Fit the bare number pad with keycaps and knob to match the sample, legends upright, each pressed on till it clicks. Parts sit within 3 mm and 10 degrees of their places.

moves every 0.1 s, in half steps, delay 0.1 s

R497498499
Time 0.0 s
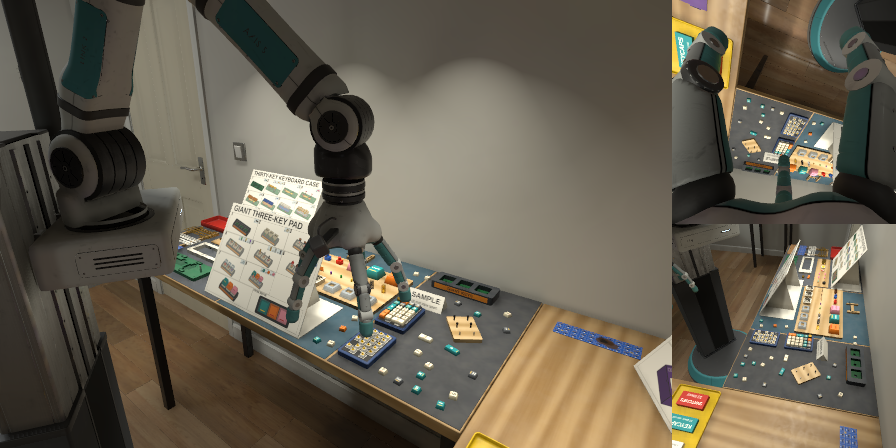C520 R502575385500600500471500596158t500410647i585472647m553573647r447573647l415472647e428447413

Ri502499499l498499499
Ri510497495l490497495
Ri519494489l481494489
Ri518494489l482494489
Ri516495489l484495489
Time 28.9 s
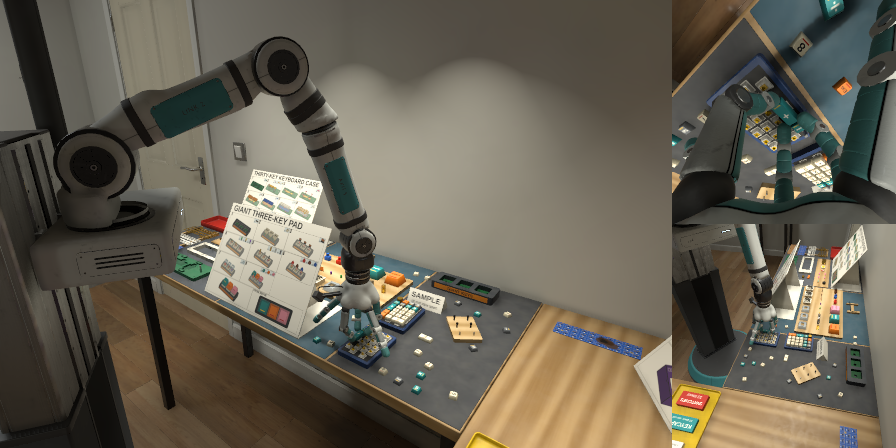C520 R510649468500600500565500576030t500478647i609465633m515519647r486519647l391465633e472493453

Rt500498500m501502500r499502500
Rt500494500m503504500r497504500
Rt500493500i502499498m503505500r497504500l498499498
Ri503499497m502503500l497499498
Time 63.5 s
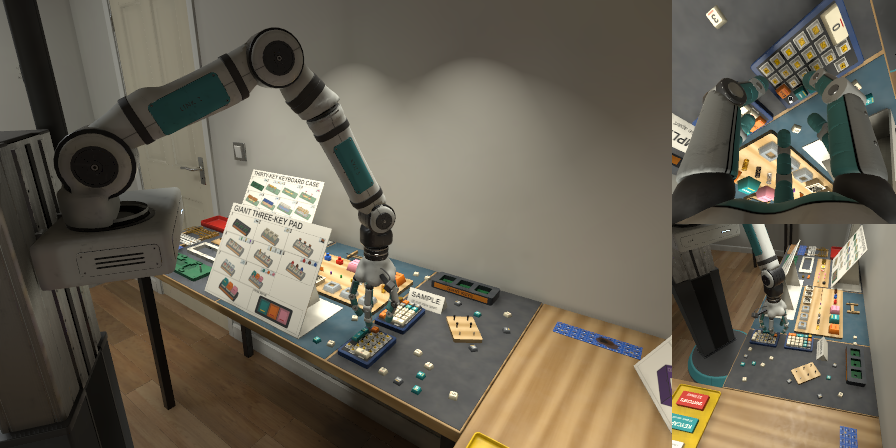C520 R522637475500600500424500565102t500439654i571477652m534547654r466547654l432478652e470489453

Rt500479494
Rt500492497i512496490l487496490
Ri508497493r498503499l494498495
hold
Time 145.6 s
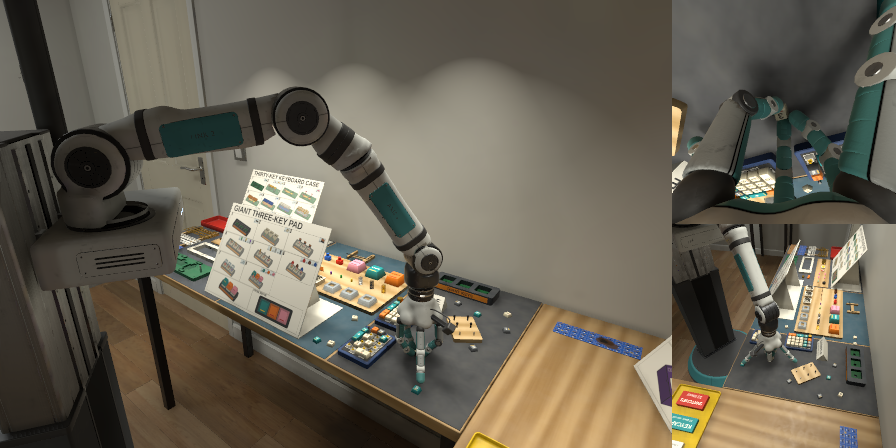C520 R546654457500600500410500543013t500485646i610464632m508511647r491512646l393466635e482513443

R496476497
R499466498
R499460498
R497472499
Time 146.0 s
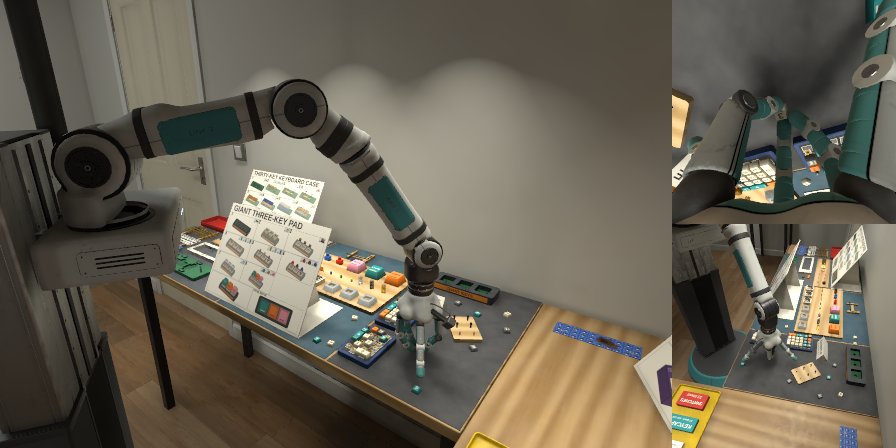C520 R546649457500600500410500543013t500485646i609465633m508511647r491512646l393466635e480508442

R499488498
hold
hold
R496490497500502500500
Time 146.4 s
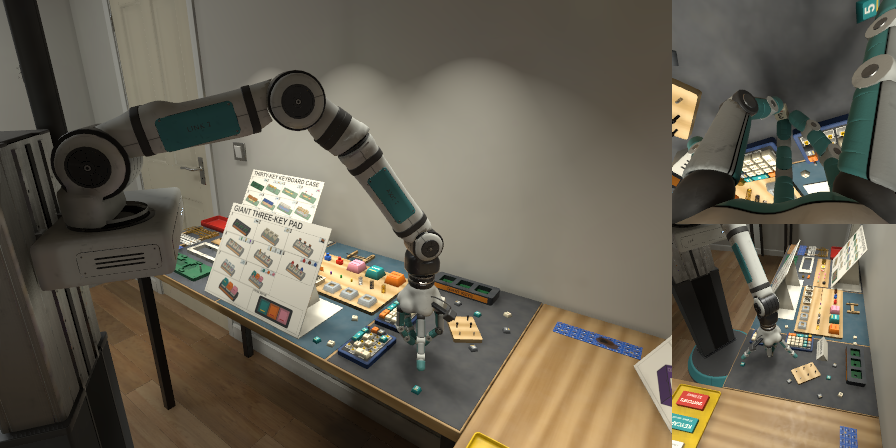C520 R546647457500600500410500543013t500485646i609465633m508511647r491512646l393466635e480507442

R494482497500508500500
R486480498500518500500
R477484499500532500500
R464490496500548500500
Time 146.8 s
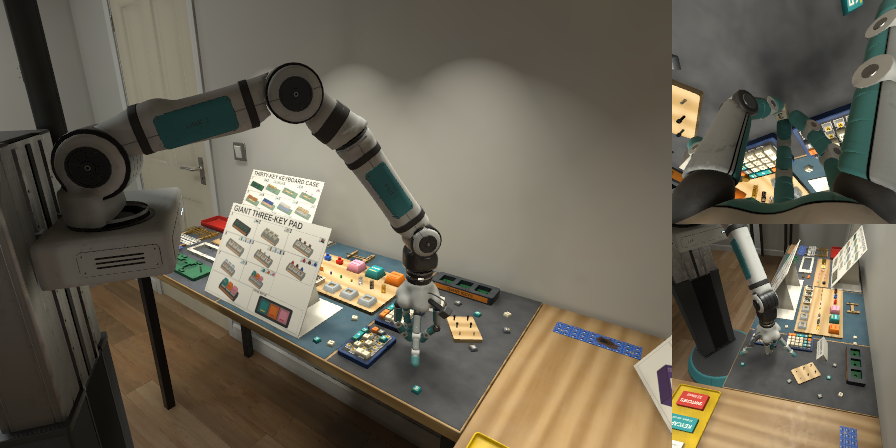C520 R543643457500600500417500555013t500485646i609465633m508511647r491512646l393466635e479502442

R454494495500564500500
R447496494500574500500
R443498494501580502500
R441498495501582502500
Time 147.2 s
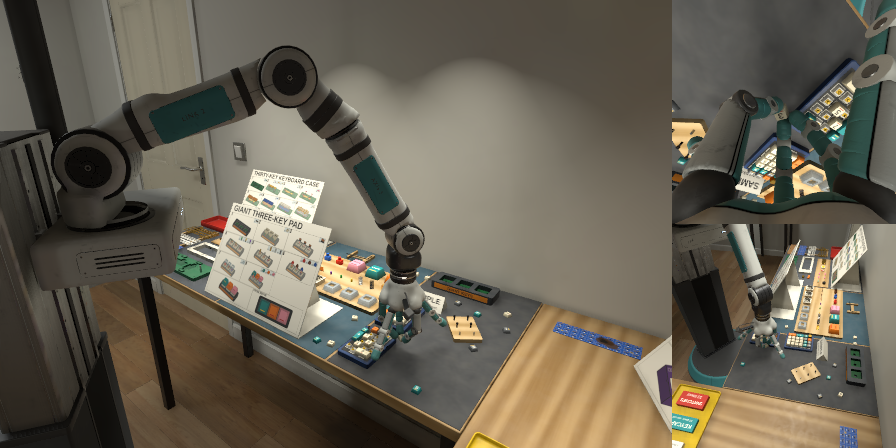C520 R532643456500600500457500590013t500485646i609465633m508511647r491512646l393466635e476495442

R441498495500582500500
R445500495500578500500
R450502495501570502500
R461506494499556503500
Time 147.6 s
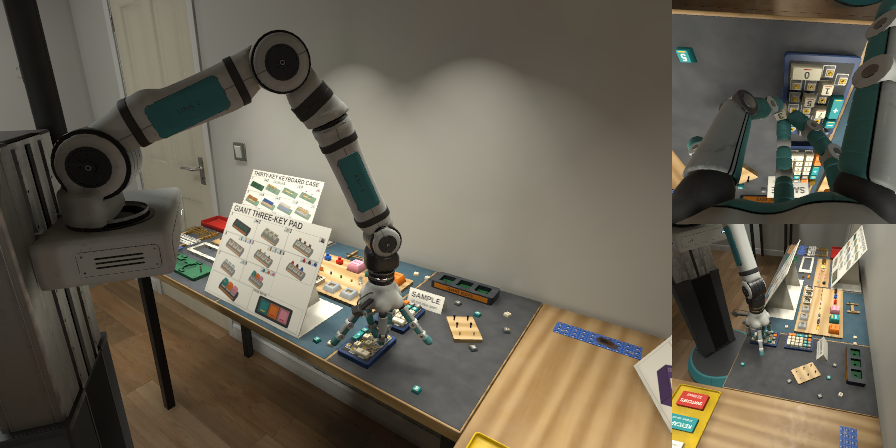C520 R521643455500600500513500599013t500485646i609465633m508511647r491512646l393466635e474490443

R473508496498540501500
R483510498500524500500
R490512498500512500500
R496508497
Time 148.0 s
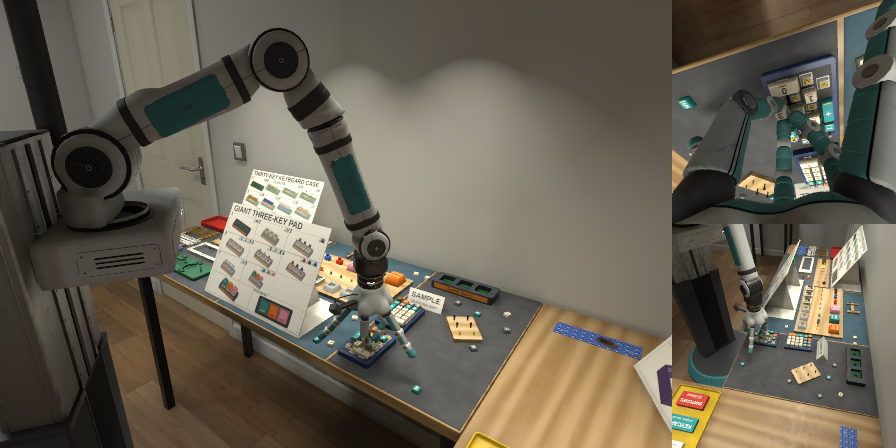C520 R516646454500600500534500594013t500485646i609465633m508511647r491512646l393466635e474491444

hold
R499498498502500499500
hold
hold
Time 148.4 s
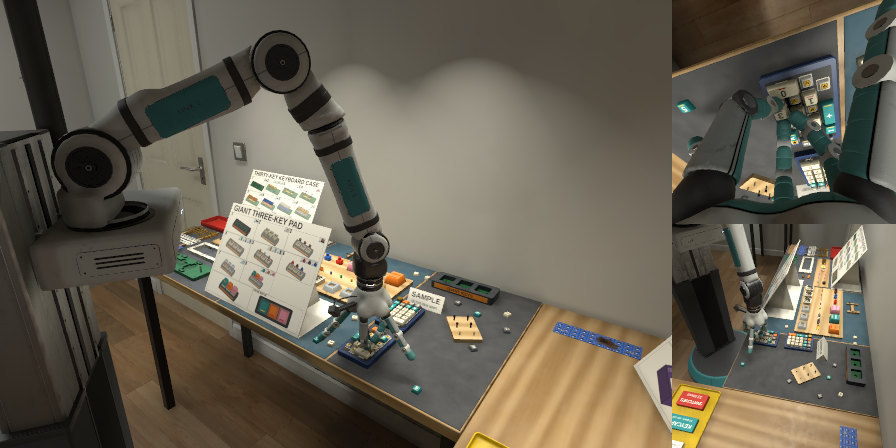C520 R516646454500600500535500594013t500485646i609465633m508511647r491512646l393466635e474491443

R498502496
R498504496
R498508496
R497510499
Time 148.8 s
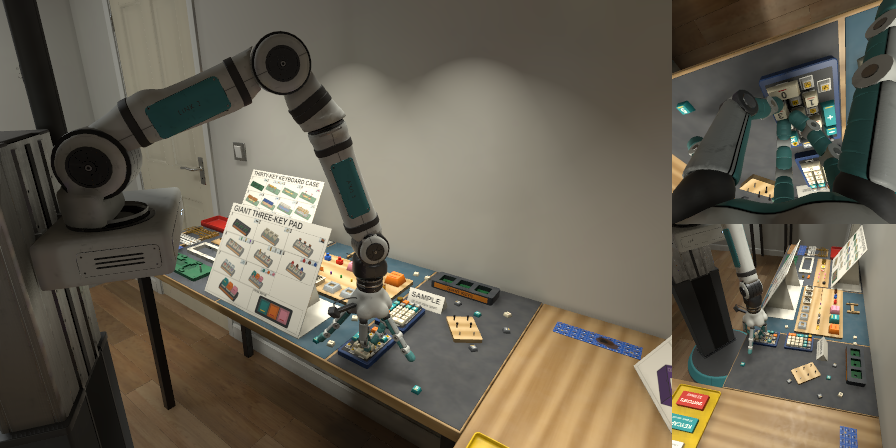C520 R516647454500600500534500594013t500485646i609465633m508511647r491512646l393466635e475492443

R497506499
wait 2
Ri503499497l498499498
Rt500497500i504498496m502503500r498502500l495498495
Rt500494501m504506500r497505500l494498495
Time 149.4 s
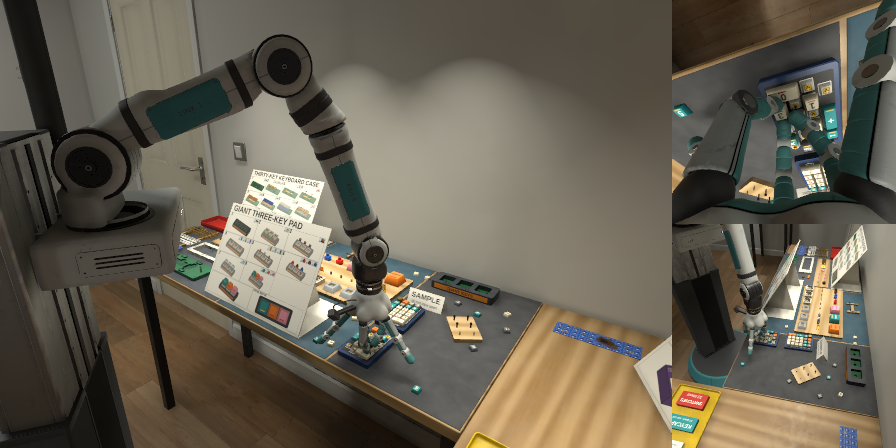C520 R516648454500600500534500594013t500485646i609465633m508511646r491512646l394466635e475493444

Rt500494501m505507500r496505500
Rt500494501i504499496m505506501
Rm504505501l496499496
Rt500497500m503504501
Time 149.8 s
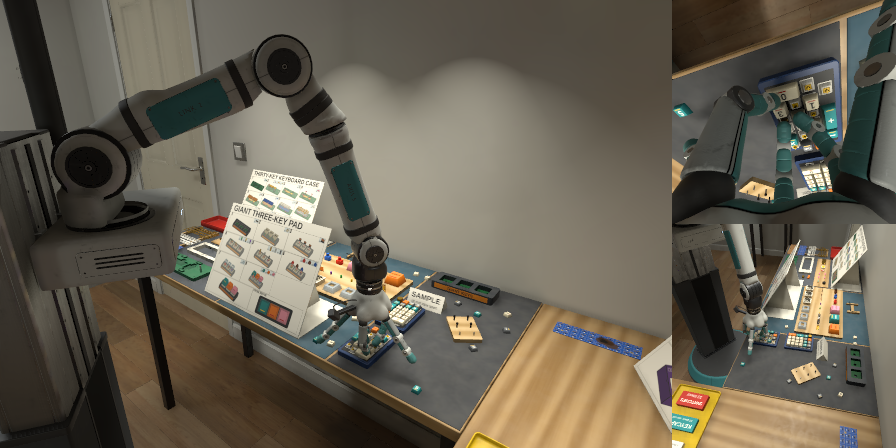C520 R516648454500600500534500594026t500479647i610464631m512517646r488517646l389464631e475493444

hold
R499494498l497499497
R499484498
R499482498t500500501m499500500
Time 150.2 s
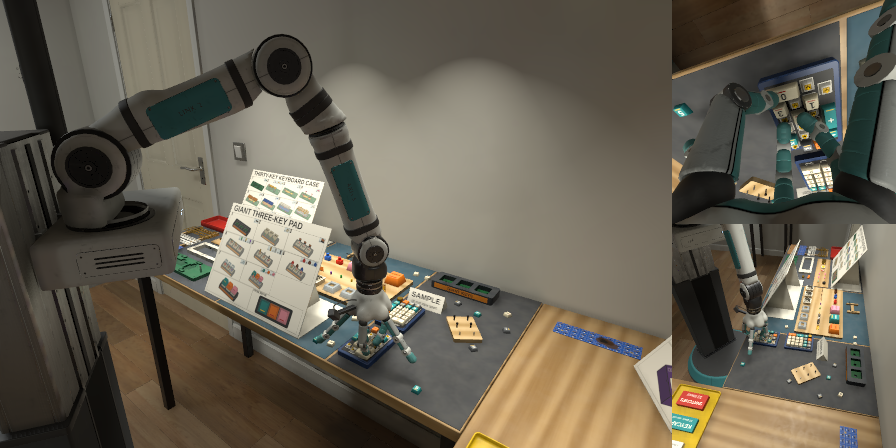C520 R516647454500600500534500594030t500477646i611464631m514520647r487517646l390464632e474492443

Rt500501500m499498500
Rt500502500
Rm499498500
hold
R499496503504500500500t500496500m502503500r498504500
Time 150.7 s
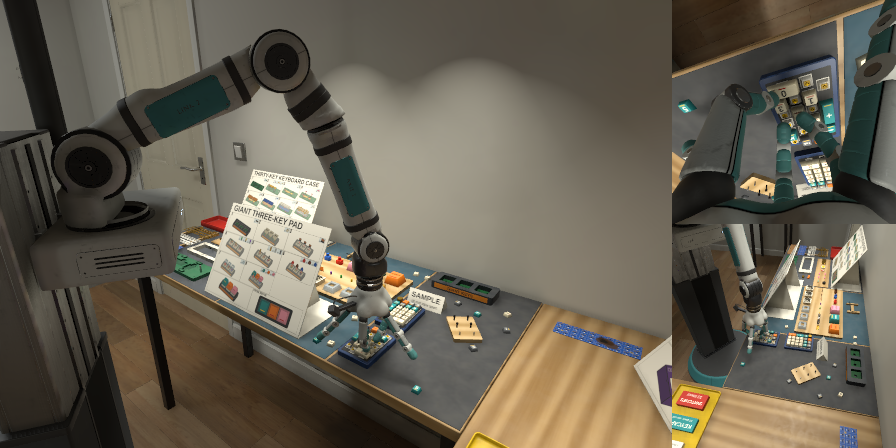C520 R516646454500600500534500594028t500478647i611464631m513518647r487517646l389464631e474491443

R506492511510500497500t500492500m504506500r496506500
R510490519517502493500t500490500m506509500r494509500
R513492525522502491500t500491500m505508500r494508500
R514496522520500492500
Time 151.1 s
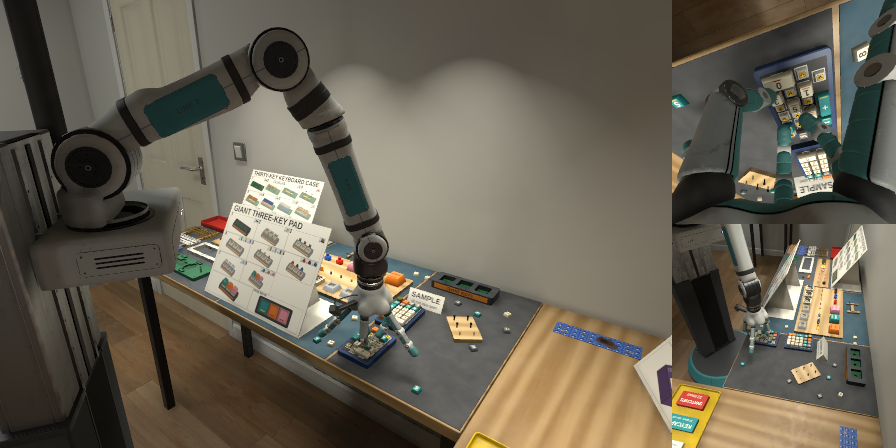C520 R518645458503600509535490593043t500470647i611464631m517524647r483523646l389464631e474490442

R509502513513500495500
R505508506507500496500m501501500
R501512502504500498500
R496514497
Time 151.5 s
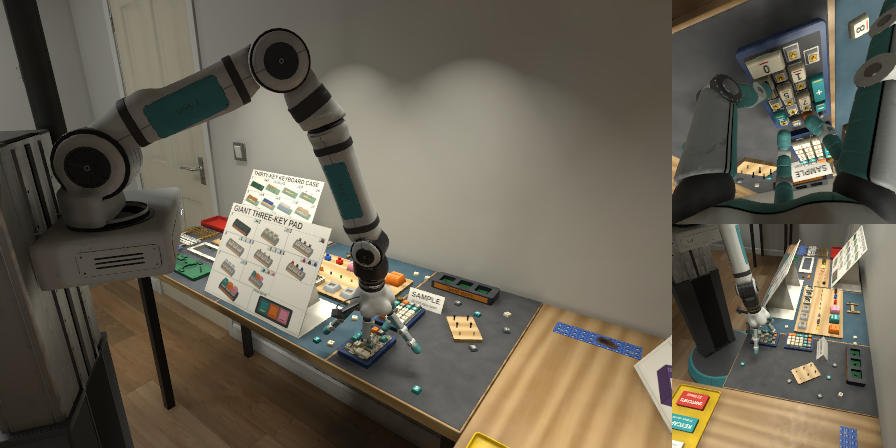C520 R520646461507598518534481592052t500466647i611464631m520528647r480527646l389464631e475492441

R494514492
R493516490
R491520491t500496502
R491524491t500493503
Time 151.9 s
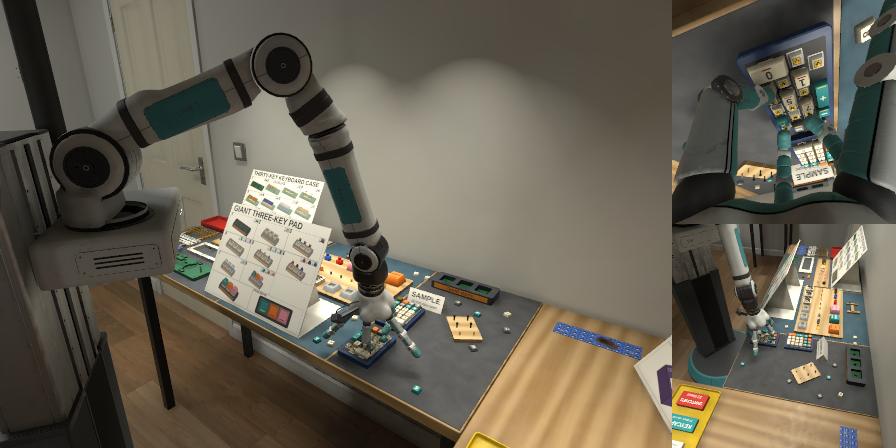C520 R520648460507598518534481592047t500473643i611464631m520528647r480528646l389464631e476493440

R490528494t500489505
R491530496t500485507
R490532498t500481509
R491534500t500476511
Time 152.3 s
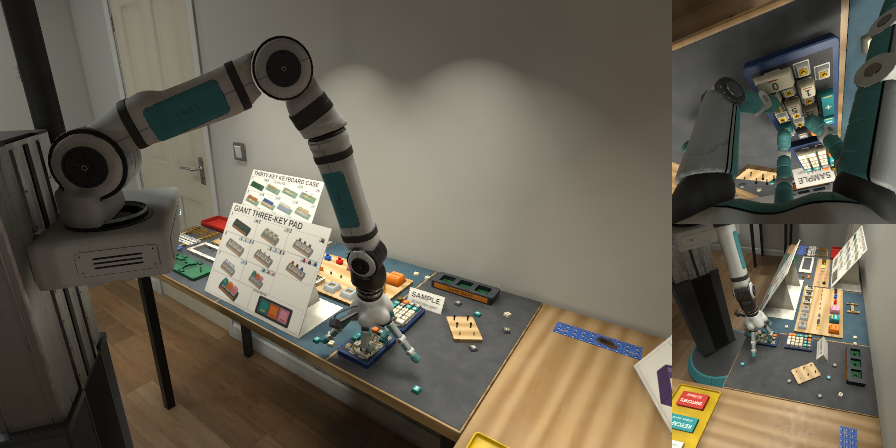C520 R519650458507598517534481592043t500480639i611464631m520528647r480528646l389464631e476494440

R492534502t500472512
R493528504t500468512
R495516507t500465513m500498500
R499502512t500462513m500498500
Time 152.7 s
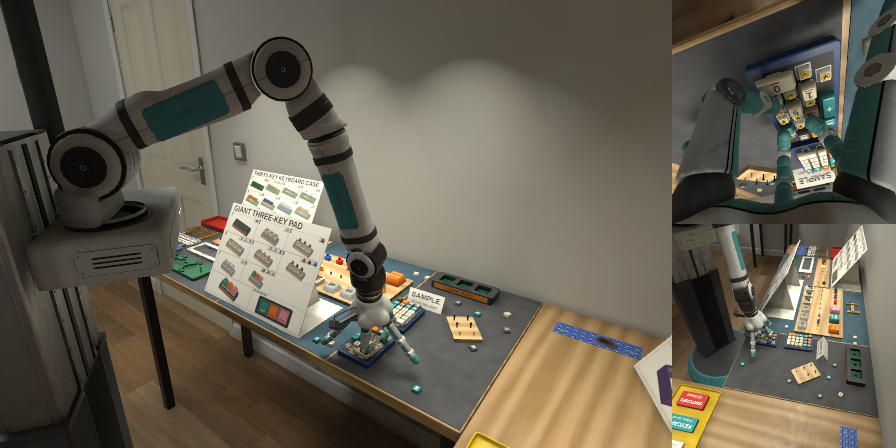C520 R519650458507598517534481592043t500480639i611464631m520528646r480527646l388464630e476494440

R504492516t500461512r500500501
R503486514
R500476504t500469505
R501470497t500479502
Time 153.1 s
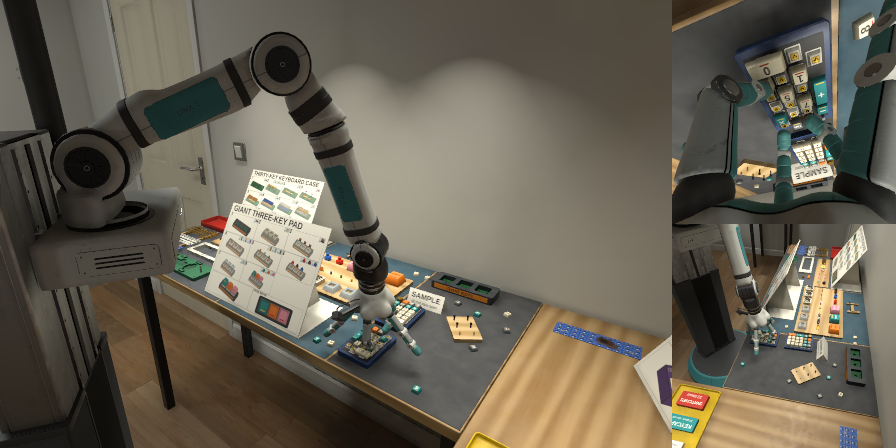C520 R520645462507598517534482592060t500454651i611464631m520527646r480528647l388464630e474491441

R509464495t500494499m500501500
R514468497t500516497
R508482498t500524496
Rt500522496
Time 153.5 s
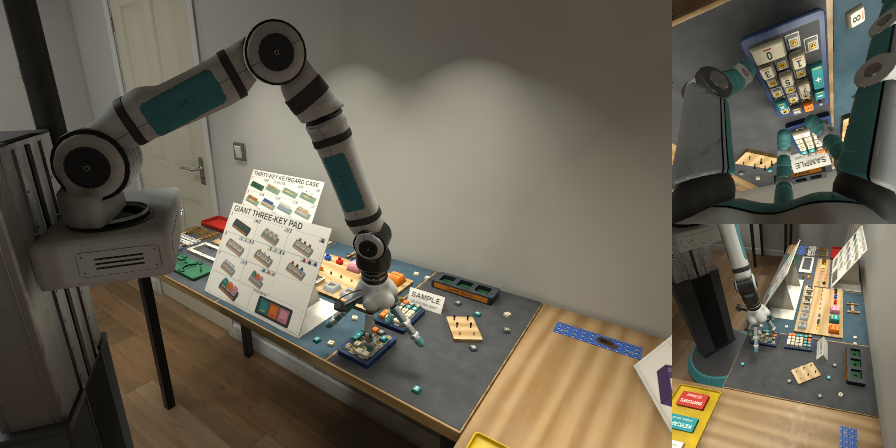C520 R522639461507598518535481592064t500448650i611464631m520528646r480527647l388464630e473487440

R499500498
hold
R497498499t500504499i502499498m499498500r503497499l499499499
R496498505t500506499m497495500r505494499
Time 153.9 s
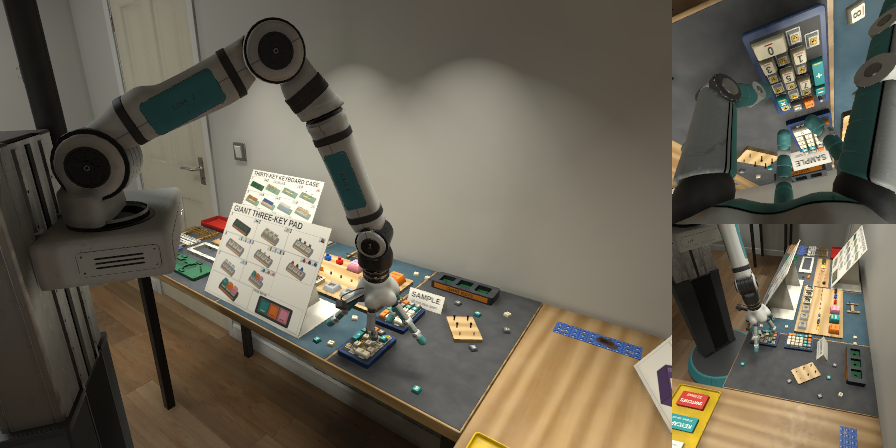C520 R523639461506598518535481592053t500465647i611464631m520528646r480527647l388464630e473487440

R494500514498502501500t500509500m495492500r506491500
R487502532493504504500t500511500m494491500r503496500l499500499
R480504553487506505500t500504500m497496500r503496500
R470508581483510507500t500504500m497496500r502497500
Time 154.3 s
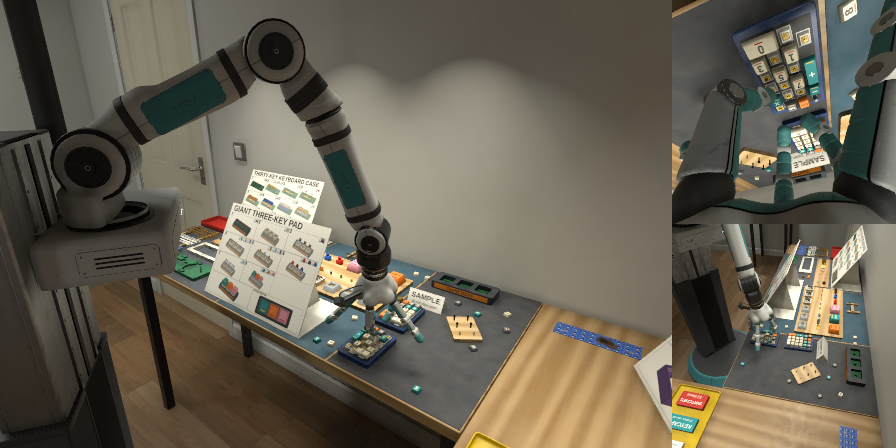C520 R521639466505599514537485592034t500475647i611464631m515520647r485521647l388463630e471487446

R465510597483512507500t500504498m497497498r504495498
R463512603485512506500t500500501m499500500r501499500
R465514593488512506500t500502499m499498499r501498499
R472518571494510505500t500508496i499500500m495493496r505493496l501500500
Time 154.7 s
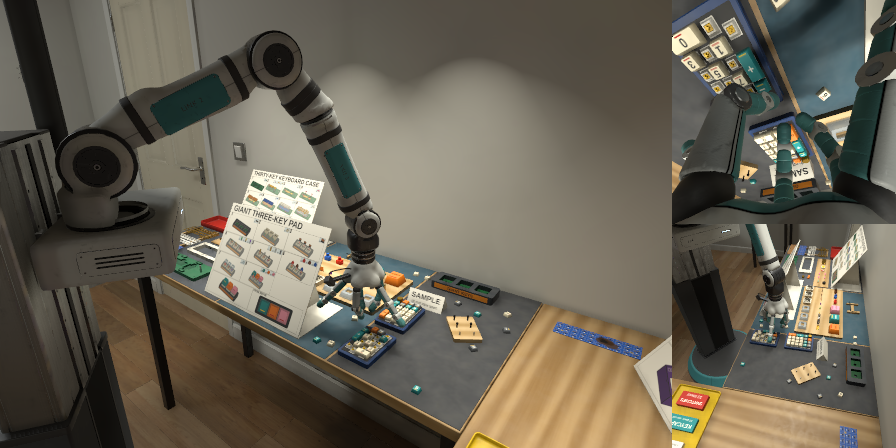C520 R513642487501600502544498590028t500478646i611464631m513518646r488517646l389464631e467492463

R481522546498508501500t500501500i502500498m501500500r499500500l498499498
R490524523502504499500t500505498i501500499m498497498r503496498l499500499
R494520510t500495503i504499496m503504503r497504503l496499496
Rt500497502m501502502r498503502
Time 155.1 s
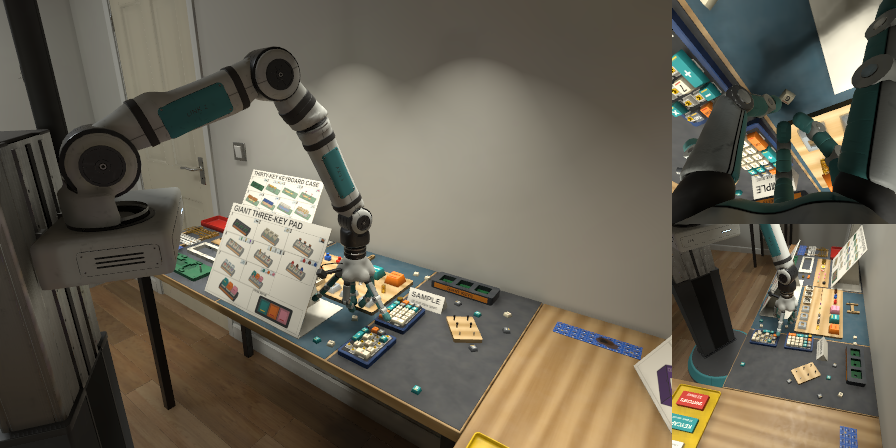C520 R510647496500600500548500588021t500482645i609465633m511515644r489514645l390464632e466497468

Ri503499498
R499498498l498499498
Ri504499496
R501504497500502500500i502499498
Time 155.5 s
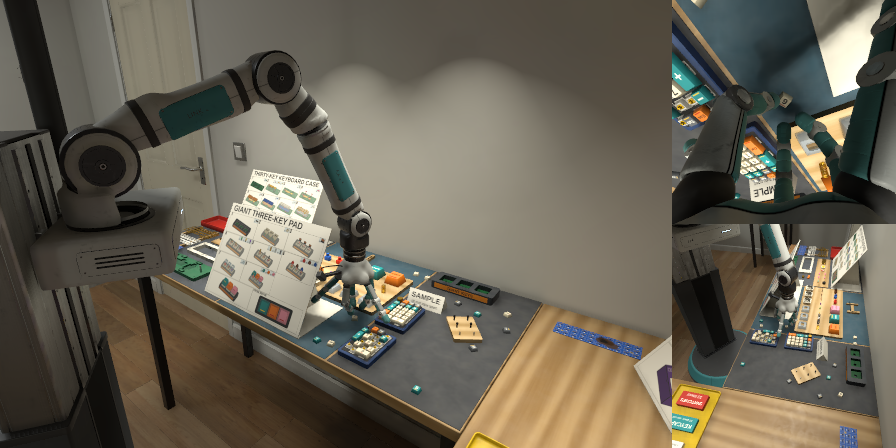C520 R510648497500600500548500588027t500478647i611464631m513517647r487517647l390464632e466497469

R505514497500506500500l496499496
R505522497500506500500
R503524496
R501520497
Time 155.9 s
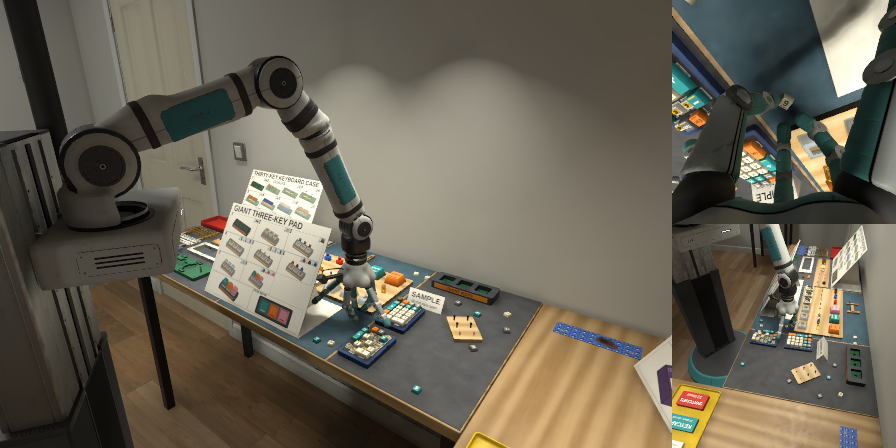C520 R511652497500600500551500586027t500478647i613463629m513517647r487517647l390464632e468502469

R499514498
R499508498
R499502498
hold
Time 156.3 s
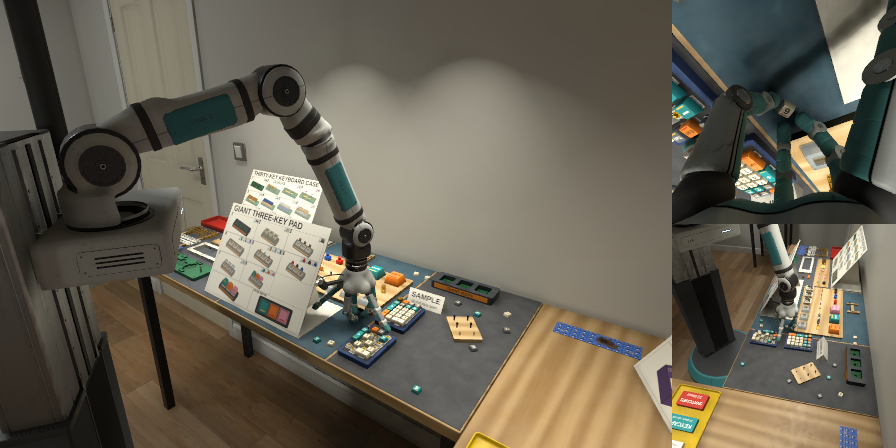C520 R511655496500600500551500586027t500478647i612463629m513517647r487517647l390464632e468503469

hold
Rt500503500m498498500r502498500l498499497
Rt500505500m497496500r503496500
Rt500505500
Rt500505500m497496500r503496500
Rt500505500m497496500r503496500
